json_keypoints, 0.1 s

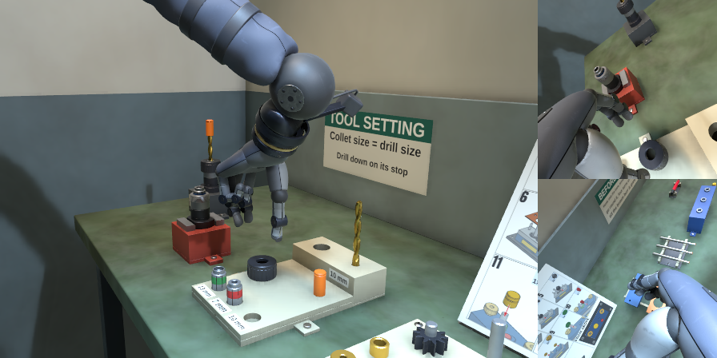R 471 -228 1219, 65 38 -66, 18 -92 -35, 96, tips 15 -12 123, 21 106 124, 4 106 125, -13 107 122, -28 104 102. L 506 370 955, 2 0 -100, 6 -100 0, 64, tips 15 -7 124, 24 -86 125, 6 -86 126, -10 -40 65, -21 -39 58. Camera 172 -138 1169, 55 80 -24, 82 -57 1
{"right": {"points": [392.9, -273.6, 1297.9, 460.0, -174.7, 1238.9, 481.3, -281.3, 1198.5], "thumb": [14.9, -12.0, 123.1], "index": [21.1, 105.6, 124.2], "middle": [3.9, 106.3, 125.3], "ring": [-12.6, 106.7, 121.6], "little": [-28.2, 104.4, 102.2]}, "left": {"points": [503.1, 369.3, 1074.5, 508.2, 327.9, 954.4, 503.0, 411.7, 954.7], "thumb": [14.7, -7.1, 124.5], "index": [24.2, -86.3, 125.2], "middle": [6.1, -85.8, 125.5], "ring": [-9.7, -39.7, 64.8], "little": [-21.4, -38.8, 58.2]}}

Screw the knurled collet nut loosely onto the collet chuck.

{"right": {"points": [392.5, -272.8, 1298.1, 459.5, -173.9, 1239.0, 480.9, -280.5, 1198.7]}, "left": {"points": [506.7, 363.6, 1054.1, 508.9, 321.4, 934.1, 504.6, 405.6, 934.1], "thumb": [14.8, -6.8, 124.5], "index": [24.0, -86.1, 125.4], "middle": [6.0, -85.7, 125.5], "ring": [-9.7, -39.8, 66.5], "little": [-21.2, -39.0, 58.3]}}
